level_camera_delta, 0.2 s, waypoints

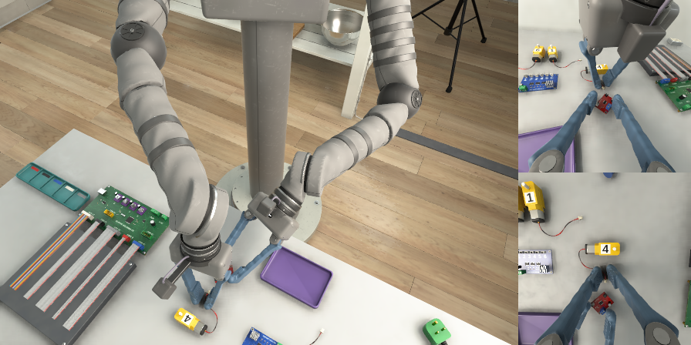R -116 709 241, -8 98 -20, -94 0 35, 10. L -70 695 294, -65 51 -56, -66 0 75, 31. Camera 724, -1 79 61, 100 1 0

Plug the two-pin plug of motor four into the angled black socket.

R501497500487499505500 L507497507500500500469
